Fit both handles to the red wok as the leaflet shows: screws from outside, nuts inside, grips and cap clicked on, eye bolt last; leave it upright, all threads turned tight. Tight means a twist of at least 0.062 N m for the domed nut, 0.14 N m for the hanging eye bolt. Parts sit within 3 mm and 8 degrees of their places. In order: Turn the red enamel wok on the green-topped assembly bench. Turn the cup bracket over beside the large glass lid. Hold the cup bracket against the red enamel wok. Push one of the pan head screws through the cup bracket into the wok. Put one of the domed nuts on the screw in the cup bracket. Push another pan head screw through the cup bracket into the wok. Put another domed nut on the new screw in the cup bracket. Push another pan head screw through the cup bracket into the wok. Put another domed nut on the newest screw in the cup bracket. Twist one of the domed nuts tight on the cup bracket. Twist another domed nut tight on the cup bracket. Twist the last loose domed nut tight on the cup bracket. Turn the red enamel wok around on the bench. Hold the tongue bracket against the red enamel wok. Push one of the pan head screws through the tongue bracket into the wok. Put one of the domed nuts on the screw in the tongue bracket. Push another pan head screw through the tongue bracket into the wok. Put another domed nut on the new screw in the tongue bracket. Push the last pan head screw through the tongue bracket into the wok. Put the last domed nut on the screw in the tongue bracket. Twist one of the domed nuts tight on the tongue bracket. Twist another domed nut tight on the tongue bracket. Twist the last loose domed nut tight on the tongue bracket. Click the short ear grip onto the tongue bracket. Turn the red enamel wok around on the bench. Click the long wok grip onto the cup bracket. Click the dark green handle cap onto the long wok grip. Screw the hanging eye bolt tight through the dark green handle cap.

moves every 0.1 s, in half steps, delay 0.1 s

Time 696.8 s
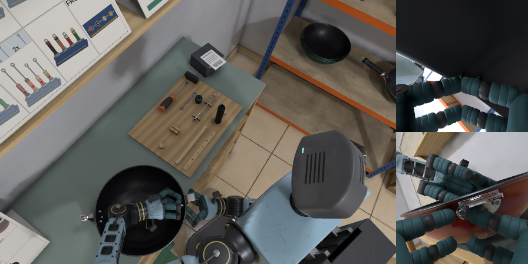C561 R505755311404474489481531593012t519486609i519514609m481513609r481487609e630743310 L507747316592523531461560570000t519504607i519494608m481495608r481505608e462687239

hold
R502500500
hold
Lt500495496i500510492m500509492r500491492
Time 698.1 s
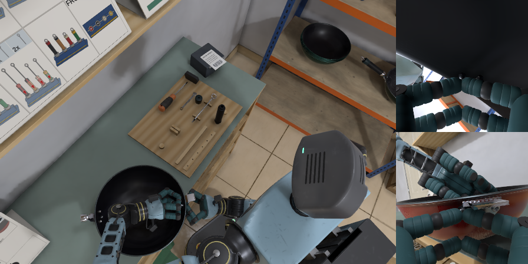C561 R506755312404474491488512598000t519493610i519508610m481506609r481493609e629741306 L507747316592523531461560570000t519505607i519494607m481495607r481506607e462687239

Rt500515483i500477473m500479475r500521476 Lt500499500i500503498m500503498r500497498
Rt500517481i500476470m500478473r500522474 Lt500502502i500498501m500498501r500502501
Ri500476470 Lt500502501i500498501m500498501r500502501
Rm500479475r500521476
hold
Lt500497497i500505496m500505496r500495496
R502500500498498500500 Lt500493494i500511491m500510491r500490491
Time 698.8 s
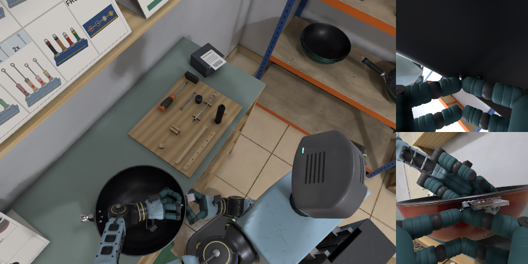C561 R506755312404474491488512598000t519493609i519508609m481504607r481495606e629741307 L507747316592523531461560570000t519507608i519492608m481493608r481508607e462687239

R502498498488494499500 Lt500492493i500512489m500512489r500488489
R504498496476490498500 Lt500496498i500507495m500507495r500494495
R504498494466486499500 Lt500499500i500502499m500501499r500499499
R504498494462486499500 Lt500503502i500497502m500497502r500504502
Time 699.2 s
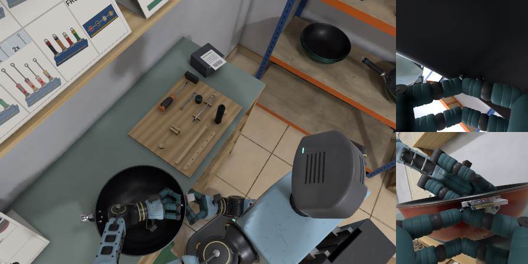C561 R506755312404474491486515598000t519493609i519508609m481504607r481495606e629742308 L507747316592523531461560570000t519505605i519495605m481495605r481505605e462687239

R504498494472488500500 Lm500497502r500503502
Lt500502501i500498501
Lt500499500i500501499m500502499r500498500
Lt500494496i500508494m500509494r500491494
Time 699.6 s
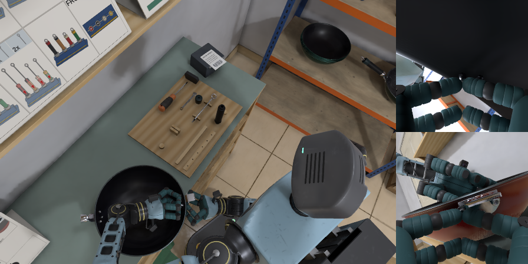C561 R506755311404473488480533592000t519493609i519508609m481504607r481495606e630742310 L507747316592523531461560570000t519508607i519492607m481492607r481508607e462687239

Lt500499502i500501502m500501502r500500502
Lr500500503
R502498498494498500500 Lt500504501i500497501m500497501r500503501
R502498498482494499500e503506514 Lt500502499i500499499m500499499r500501499
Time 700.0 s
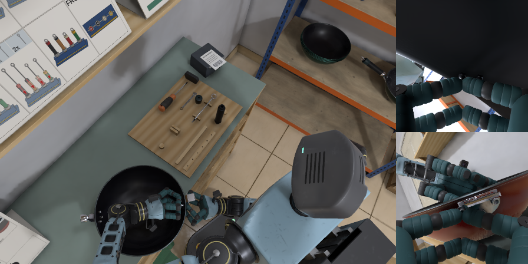C561 R506754311404473488479534592000t519493609i519508609m481504607r481495606e630743310 L507747316592523531461560570000t519507609i519493608m481493608r481507608e462687239

R502498496478492498500 Lt500497496i500505495m500505495r500495495
Lt500492494i500511491m500511491r500489491
Lt500491493i500513489m500513489r500487489
Lt500494496i500509493m500509493r500491493
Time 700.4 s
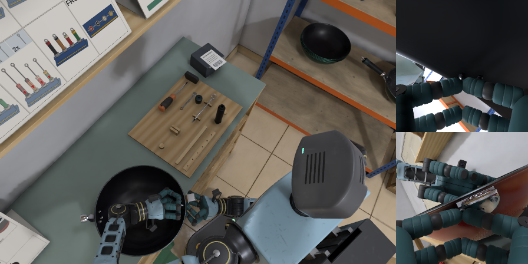C561 R506754311405473488477542588000t519493609i519508609m481504607r481495606e630743312 L507747316592523531461560570000t519506606i519495606m481495606r481506606e462687239

Lt500498499i500504498m500504497r500496497
Lt500501501i500499501m500499500r500501500
R502498500498498500500 Lt500503502i500496502m500497502r500503502
R504498498490496501500 Lm500497501r500503501
R504498498482492501500 Lr500502501
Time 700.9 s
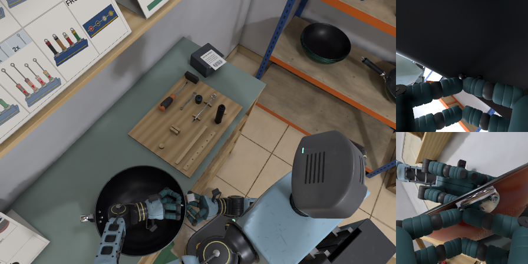C561 R506754311405473487476543587000t519493609i519508609m481504607r481495606e630743312 L507747316592523531461560570000t519508607i519494607m481493607r481507607e462687239

Lt500497498i500505497m500505497r500495497
Lt500492495i500511492m500511492r500489492
R502498500496498500500 Lt500491493i500513490m500513490r500487490
Lt500494496i500508493m500509493r500491493
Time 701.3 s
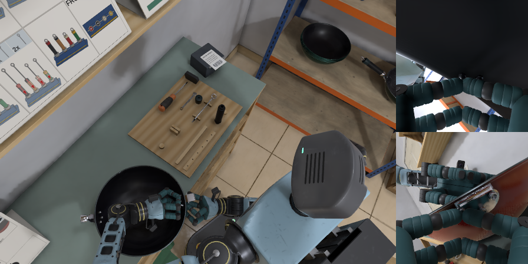C561 R506754311405472486474549583000t519493609i519508609m481504607r481495606e630744313 L507747316592523531461560570000t519507607i519495606m481495606r481506606e462687239

Lt500498498i500503497m500504497r500496497
Lt500502501i500498501m500499501r500501501
Rt500510492i500484486m500487489r500512489 Lt500503501i500497501m500498501r500503501
Rt500500501i500499500m500501500r500500499 Lt500506502i500494502m500494502r500506502
Rt500498500i500502500m500502500r500498500 Lt500508502i500491503m500490502r500509502
Rt500495500i500505500m500504500r500496500 Lt500508502i500491503m500490502r500509502
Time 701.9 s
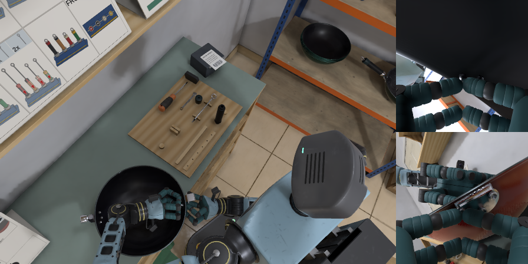C561 R506754311405472486473549583000t519493609i519508609m481504607r481495607e630744313 L507747316592523531461560570000t519508607i519493607m481493607r481508607e462687239

Rt500493500i500508500m500507500r500494501 Lt500504501i500494502m500494501r500505501
R504500498i500505500m500507501r500494501 Lm500498500
Rt500497500 Li500499500
Rm500503501r500497501 Lt500499500i500501500m500501500r500499500
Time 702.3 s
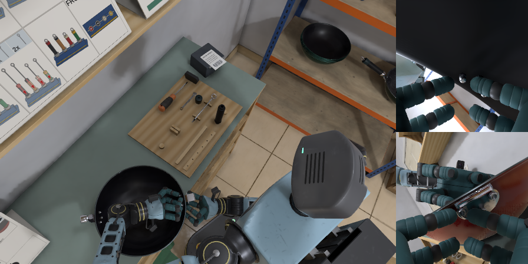C561 R506754311405472486473550583009t519487609i519513609m481510608r481490607e630744313 L507747316592523531461560570015t519516609i519484609m481484609r481516609e462687239

hold
Lm500501500
L494500502480488496500t500499500r500499500
L482500505445466487500m500501500
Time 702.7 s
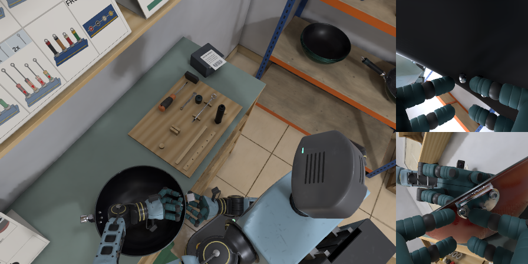C561 R506754310405472486473550583012t519486609i519514609m481514609r481486609e631744313 L507747316592523531461560570014t519515609i519485609m481485609r481515609e462687239

L475504510409448481500t500499500i500501500r500499500
R506500500 L479508514387440479500m500501500
R512502501 L485512517381440478500
R518506503504502500500 L491514517380442476500
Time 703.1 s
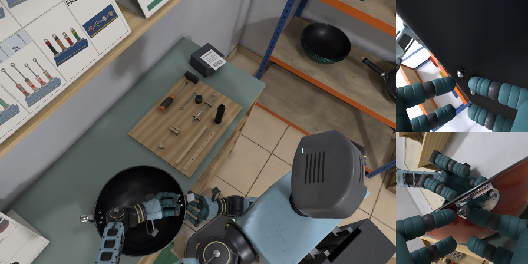C561 R506754310405472486473550583012t519486609i519514609m481514609r481486609e631744313 L504748318586530540456584532012t519514609i519486609m481485609r481514609e464685235

R519506510518504503500 L493516513380442474500
R516506519538508507500 L495516510378446470500
R510504529559514511500 L495516508378448466500
R505504537575518512500 L498514504377450460500
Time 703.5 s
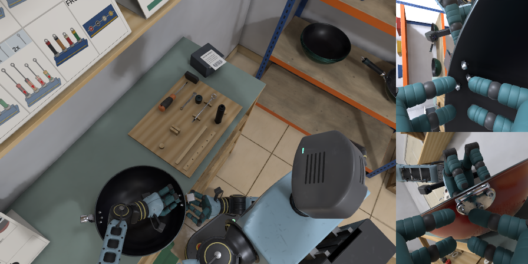C561 R509755312405472486474543587012t519486609i519514609m481514609r481486609e632743313 L502750320579546541470587460012t519514609i519486609m481486609r481514609e464684233

R501504542587520515500 L498514502379448458500
R500502544591520515500e489506515 L500510498379444460500e485496535
R501502542585518515500e489506517 L500508496390446467500
R501500532569516514500e491506513 L502502496408456476500
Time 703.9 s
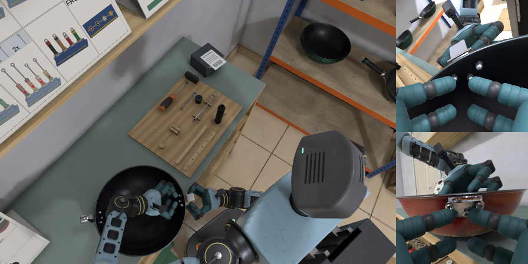C561 R509756317406472483481505598012t519486609i519514609m481514609r481486609e631744314 L501753320580551531500551414012t519514609i519486609m481486609r481514609e462685239

R502502526555512513500 L502500496425464482500
R500500520545510510500 L502498496437470487500
R500500520541510509500 L502498496447476490500e490478523
R500500520541510509500 L502498498464484493500
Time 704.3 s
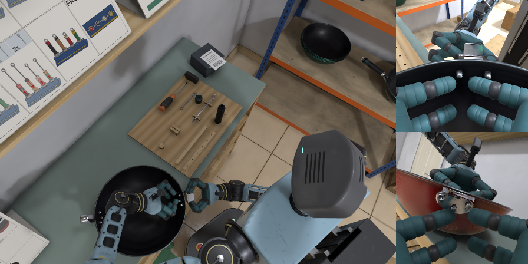C561 R509756323406471480491463593012t519486609i519514609m481514609r481486609e630745316 L501754319581554523529497404012t519514609i519486609m481486609r481514609e461684242

R501500518537510509500
R501500514526506506500 L502500500492496499500
R502498506514504503500
hold
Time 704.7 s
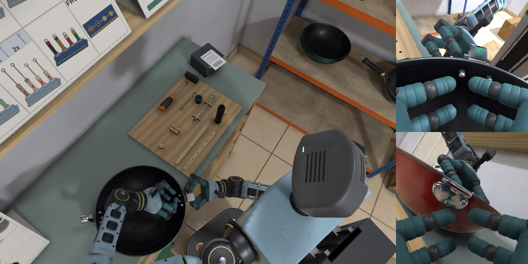C561 R508756326407471479498445583012t519486609i519514609m481514609r481486609e628744316 L501753319581555520536481409012t519514609i519486609m481486609r481514609e460681245

hold
hold
R500498498
R496496498
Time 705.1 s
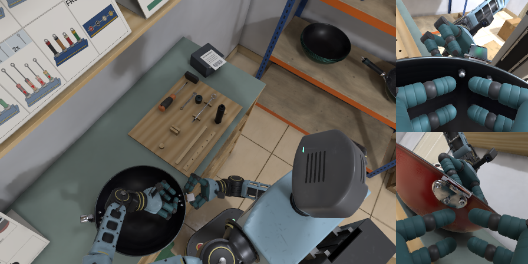C561 R508756326407471479499443582012t519486609i519514609m481514609r481486609e628744316 L501754319581555520536480409012t519514609i519486609m481486609r481514609e460681245

R488494495500498500500
R484492495
R480492494e487508507
R482490495 Le498496500
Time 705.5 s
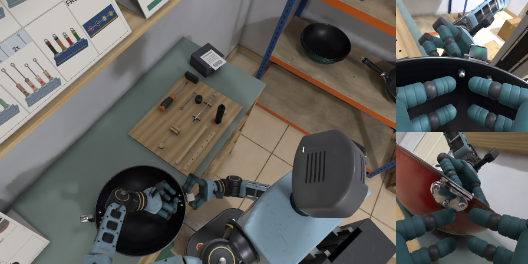C561 R506755326407471478498443582012t519486609i519514609m481514609r481486609e627745317 L501754319581555520536480409012t519514609i519486609m481486609r481514609e460681245

R484492495
R488492497
R492494497
R496496498
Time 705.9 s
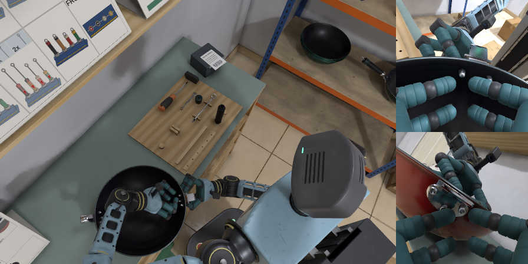C561 R503754325407471478498443582012t519486609i519514609m481514609r481486609e625746317 L501754319581555520536480409012t519514609i519486609m481486609r481514609e460681245

hold
R500498498m500501500
hold
hold
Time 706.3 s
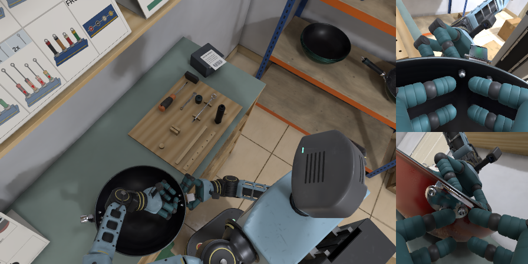C561 R503754325407471478498443582012t519486609i519514609m481514609r481486609e624746317 L501754319581555520536480409012t519514609i519486609m481486609r481514609e460681245

hold
Rt500504500i500495499m500495500r500505500
hold
Rt500505500i500495499m500495500
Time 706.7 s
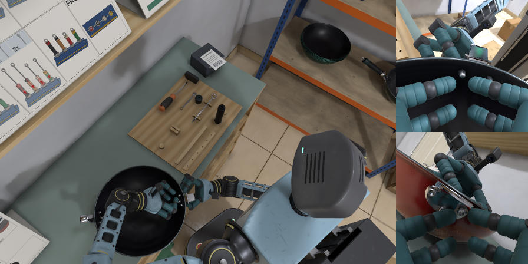C561 R503754325407471478498443582011t519487609i519514609m481514609r481487609e624746317 L501754319581555520536480409012t519514609i519486609m481486609r481514609e460681245

Rt500505500i500495500m500495500r500505500
Rt500505500i500496500m500495500r500505500
Rt500501500i500496500m500495500
Ri500499499m500499499r500500499
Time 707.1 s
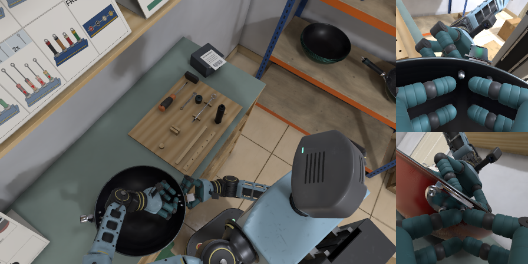C561 R503754325407471478498443582000t519493609i519508609m481507609r481493609e624746317 L501754319581555520536480409012t519514609i519486609m481486609r481514609e460681245

Rt500502498i500497497m500498497r500502498
Rt500504497i500495496m500496496r500504496
hold
Rr500504497
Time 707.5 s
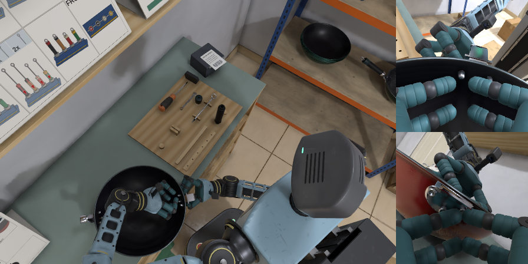C561 R503754325407471478498443582000t519493609i519508609m481506608r481494608e624746317 L501754319581555520536480409012t519514609i519486609m481486609r481514609e460681245

hold
hold
hold
Rm500498501r500502501
hold
hold
Rr500502501
hold
Rr500502501
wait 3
L504502498496504498500
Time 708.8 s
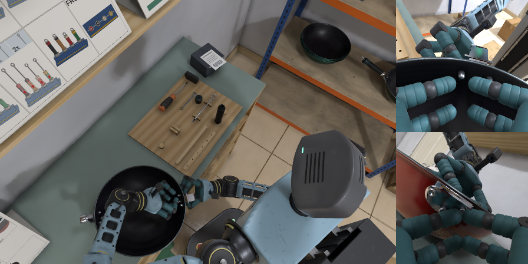C561 R503754325407471478498443582000t519493609i519508609m481506610r481494612e624746317 L501754319581555520536480409012t519514609i519486609m481486609r481514609e460681245

L508506499492508495500
L512508501
L514506503494504498500
hold
